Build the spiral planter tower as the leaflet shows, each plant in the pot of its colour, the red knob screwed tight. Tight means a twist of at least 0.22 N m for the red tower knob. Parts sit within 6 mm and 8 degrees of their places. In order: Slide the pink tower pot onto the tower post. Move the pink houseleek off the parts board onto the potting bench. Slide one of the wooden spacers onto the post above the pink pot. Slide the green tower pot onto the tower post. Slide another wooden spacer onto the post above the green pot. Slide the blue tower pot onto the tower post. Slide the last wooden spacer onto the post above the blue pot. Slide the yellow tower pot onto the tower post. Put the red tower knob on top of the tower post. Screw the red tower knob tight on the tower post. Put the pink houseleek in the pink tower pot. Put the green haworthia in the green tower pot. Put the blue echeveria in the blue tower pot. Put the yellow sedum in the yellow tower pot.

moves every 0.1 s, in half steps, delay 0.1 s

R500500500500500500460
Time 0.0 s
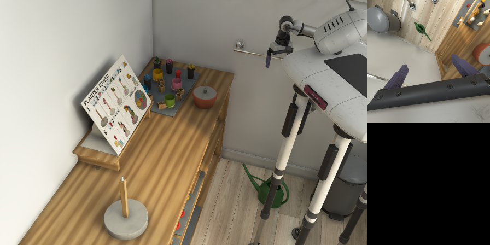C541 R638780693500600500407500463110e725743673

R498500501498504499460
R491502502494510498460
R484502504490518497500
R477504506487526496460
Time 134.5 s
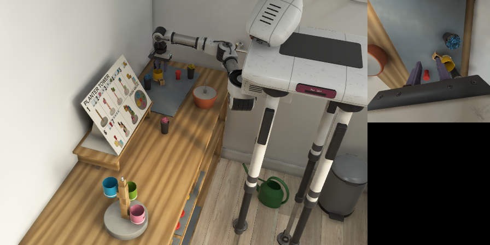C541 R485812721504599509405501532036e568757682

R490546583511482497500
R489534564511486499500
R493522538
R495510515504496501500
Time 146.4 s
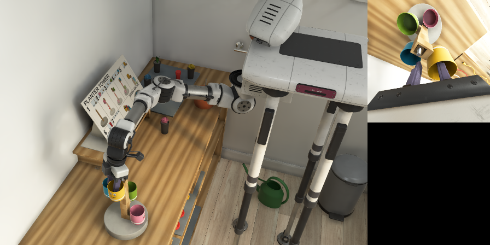C541 R453786484485598491554500416036e492739574

R500496500
R500476500
R500452500
R501432502
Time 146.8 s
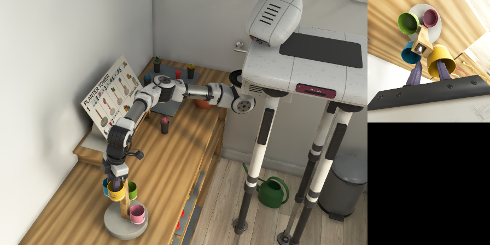C541 R453782484485598491554500416036e493738574

R502426509500504500500
R508432536501512498500
R514444565501520498500
R520468594501526498500
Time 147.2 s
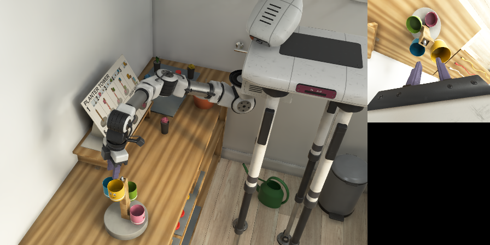C541 R454768489485599492550500413036e495731575

R524490607501530498500
R524506614501530496500
R524512614501530496500
R526516614501530496500
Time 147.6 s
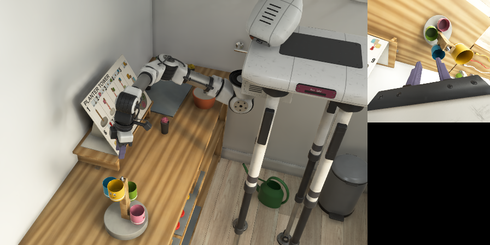C541 R458766511485599495531500405036e495726596

R526518614501530498500
R526520614499530496500
R526522614499530496500
R526524614501532496500
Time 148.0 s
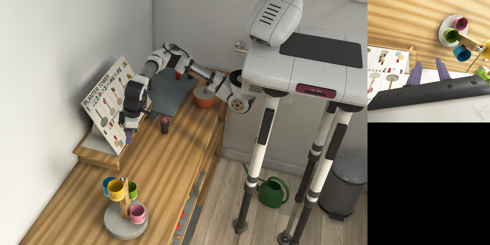C541 R463770535486599498509499400036e499726619

R525524612501532496500
R525524612499530496500
R525524612499530496500e561504587
R527524612501530498500
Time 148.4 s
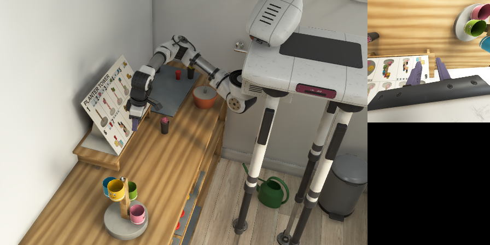C541 R467775559487599501487499401036e509727639

R527524611501530498500
R525524610501530496500
R525526612499530496500
R525526612499530498500
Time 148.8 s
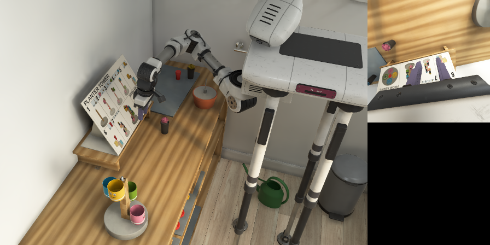C541 R472780582489599504466500406036e523729656

R525526610501530498500
R526526608501530498500
R525526610499530498500
R525526612499530498500
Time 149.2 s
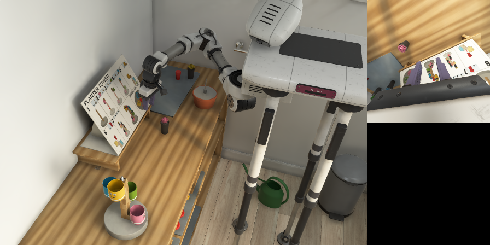C541 R477785605491600505446499416036e540733669

R525526610499530498500
R526526608501530498500
R525526610501530498500
R525526610499530498500
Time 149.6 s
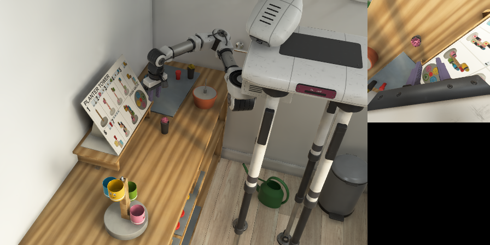C541 R481791628494600505429499429036e557738677

R525528610499530498500
R525528610501530498500
R525526610500530500500
R525526610498530499500
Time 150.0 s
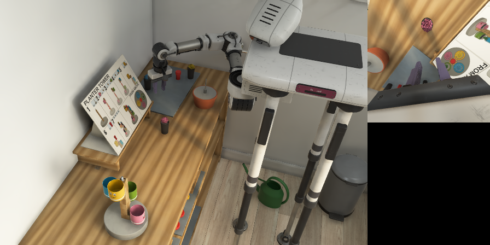C541 R486797652497600505415500447036e572742680

R525526610498530499500
R523526609501530498500
R525526610501530498500
R526526608498530499500
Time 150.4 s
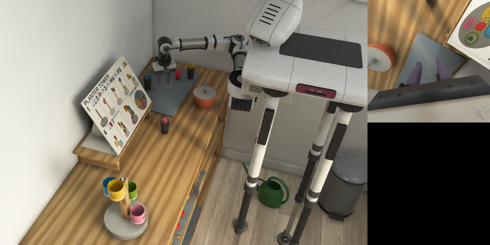C541 R491802675498600505406500466036e582746681

R525526610498530499500
R523526609500530500500
R525526610500530500500
R526526608500530500500
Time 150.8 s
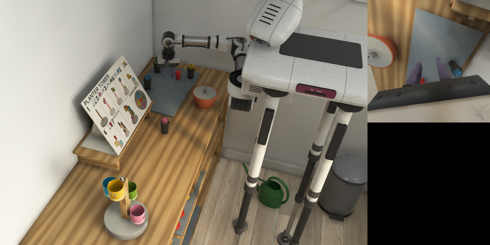C541 R495808698500600503401500488036e585749682

R525526610498530499500
R523524609500530500500
R523524609500530500500
R523524609500530500500
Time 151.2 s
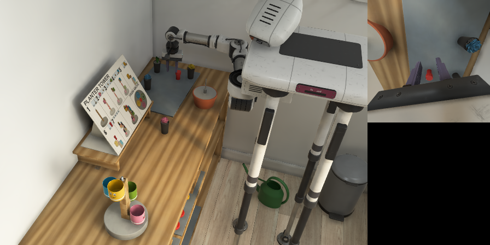C541 R500813721500600501400500510036e583753682

R523524609499530502500
R522522607499528502500
R520520600500528500500
R516514580500522500500
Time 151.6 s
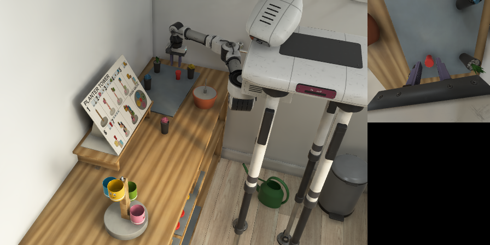C541 R505818744500600499405500531036e573757682

R510510557502514501500
R503506530502508501500
hold
R498498501502500499500
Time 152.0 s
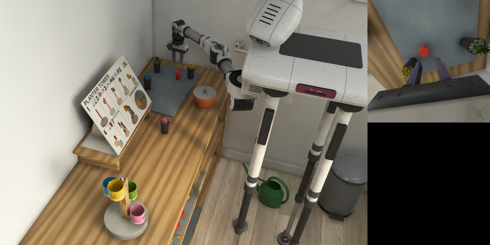C541 R506820754499600499408500540036e560760681

hold
hold
hold
R503520490500500500516
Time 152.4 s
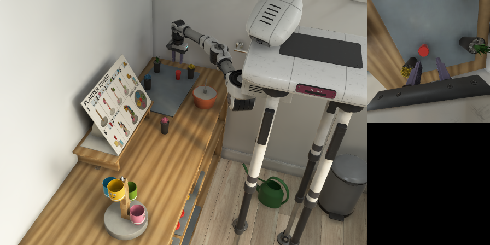C541 R506820754500600500408500540036e560759681

R508542481
R511560478
R508564481
R503560489
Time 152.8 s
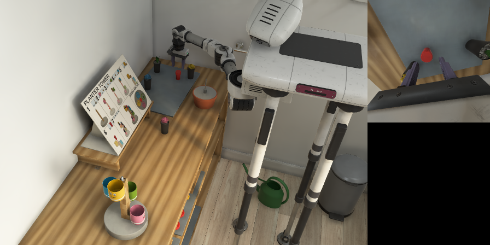C541 R508829751500600500408500540052e566763682

R501548496
R500526500
R500508500
hold
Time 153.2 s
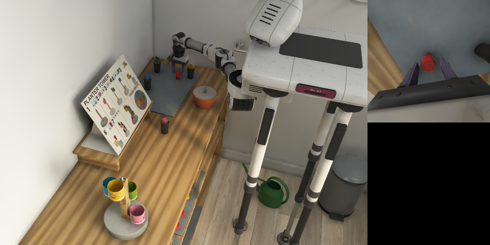C541 R508837750500600500408500540052e567767682

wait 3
R500500500
hold
hold
R502500501500500500460
R502500501500500500460
R500500500500500500460
R498500499500500500460
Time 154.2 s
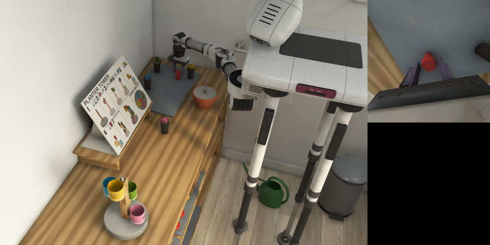C541 R509837750500600500408500540037e568767682

R500500500500500500467
hold
R501488498
R501464498
R498440491500496500500
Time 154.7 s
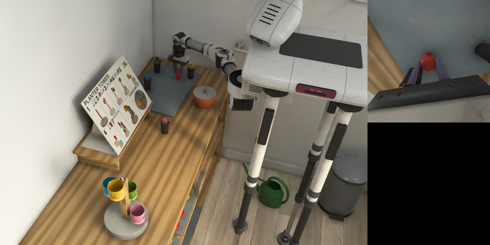C541 R508836750500600500408500540033e568767682

R494424477499488502500
R489426455500480500500
R482436428498474499500
R476448407498470499500
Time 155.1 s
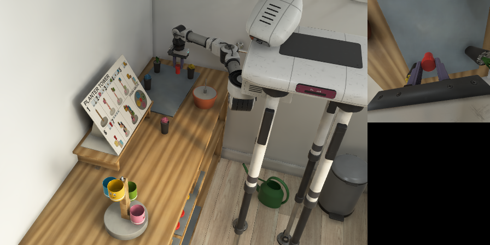C541 R507822745500600501405500533033e574759682

R474458398498468501500
R475464394498468499500
R473468394498470499500
R472470393498470499500e518486497
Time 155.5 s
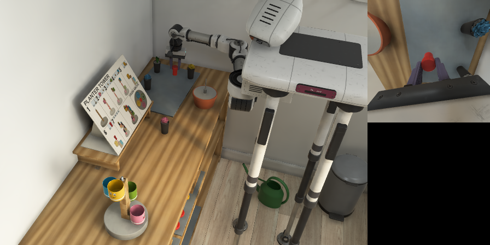C541 R503812724500600500401500511033e584753682

R472472393498468501500e513492498
R473474394498468501500
R474474392498468499500
R472476391498468499500
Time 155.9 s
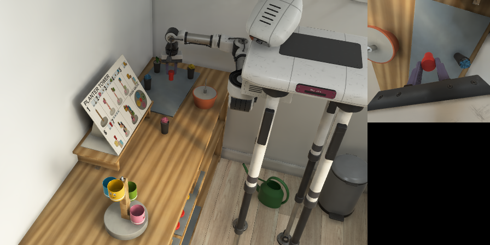C541 R498806702500600500401500488033e587750681

R472478391498468499500
R472478393500468500500
R472476393500470500500
R472478391498470499500
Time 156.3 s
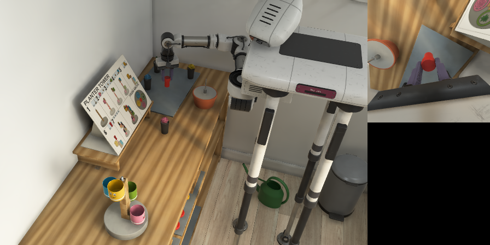C541 R493802680500600500406500466033e584747681

R474478392498468499500
R474480392498468499500
R472478391499468502500
R472480393499468502500
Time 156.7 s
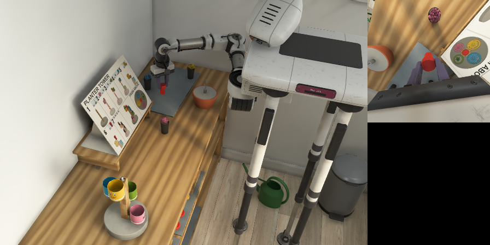C541 R488797657500600500416500446033e576744681

R473480394498470499500
R473480394498470499500
R474480392500468500500
R472480391500468500500
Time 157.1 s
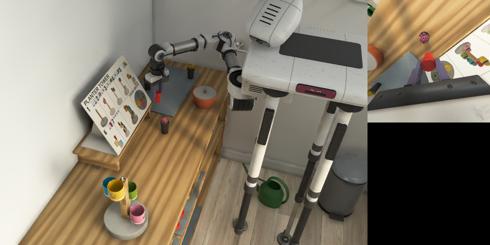C541 R483793634500600500431500428033e563741679

R472480391500470500500
R473482394498470499500
R473480394498468501500
R473480394499468502500
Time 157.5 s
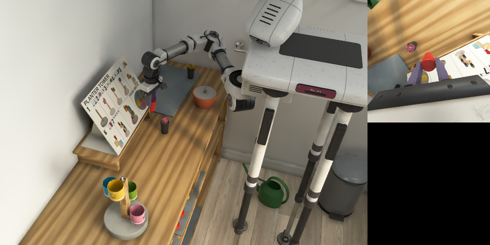C541 R478789611500600500448500414033e545737673

R474480392500468500500
R474482392500468500500
R473482394500470500500
R473480394500470500500
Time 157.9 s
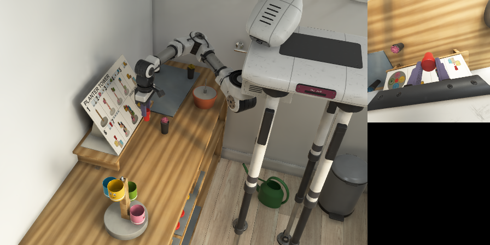C541 R474784589500600500470500405033e527735662

R472480391498468501500
R472480391498468501500
R473482394499470502500
R473480394500470500500
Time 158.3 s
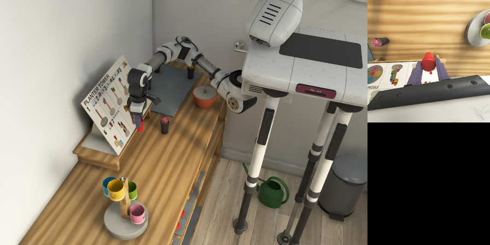C541 R469780566500600500492500400033e511733646

R474480392500468500500
R474480392499468502500
R473480394499470502500
R473480394499470502500
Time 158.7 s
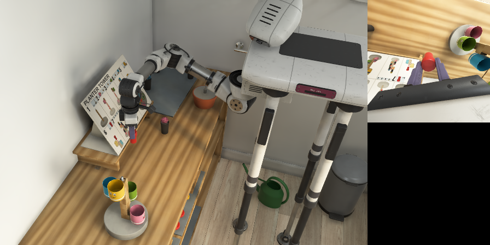C541 R464776543500600500515500401033e500732626

R472480393499468502500
R472478393499468502500
R473478394500468500500
R473478394499470502500
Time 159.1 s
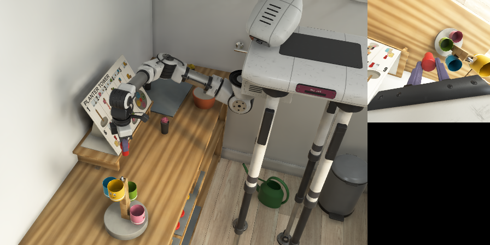C541 R459772521500600500537500407033e494731603

R474478398499472502500
R478480414499474502500
R484484437499480502500
R488492463499488502500
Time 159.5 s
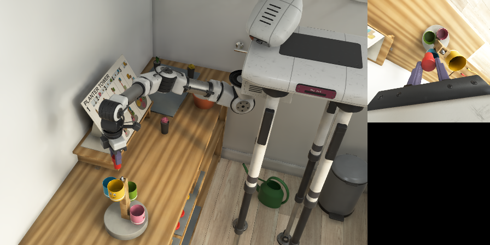C541 R455767500501600500556500417033e494731579

R494496484
hold
hold
hold
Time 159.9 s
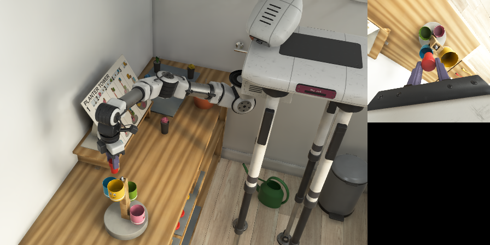C541 R453766495500600500560500420033e495731572

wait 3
R498500501
hold
R498500499
hold
hold
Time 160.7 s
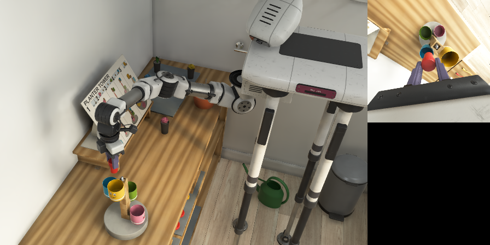C541 R453766495500600500560500420033e495731572

R516500490
R531502480
R536506477
R528512483
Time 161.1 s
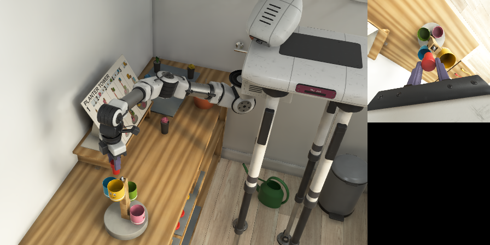C541 R456766493500600500560500420033e495731572

R515520492
R505524497
R502526501
R500526500
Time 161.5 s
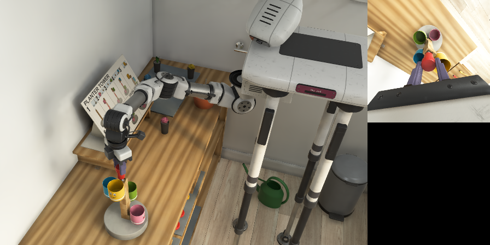C541 R460770491500600500560500420033e495732572

R500528500
hold
hold
R498516499
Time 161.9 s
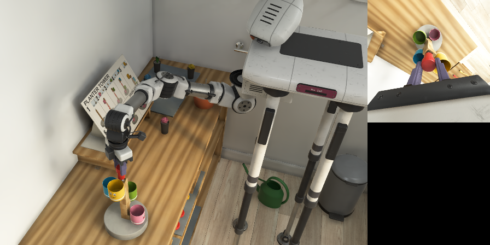C541 R460770491499600499560500420033e495733573

R498506499
R498496499
R500488500
R502486501
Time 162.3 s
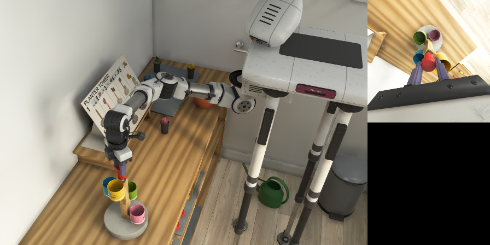C541 R460770491500600500560500420033e495733572

R504492501
hold
hold
R499500502
